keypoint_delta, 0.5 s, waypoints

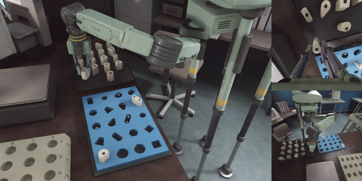R -223 559 813, 0 100 1, 100 0 2, 26. Base. Camera 659, 0 64 77, 100 0 0

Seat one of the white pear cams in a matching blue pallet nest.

R590499339508499509494499491 B500500500
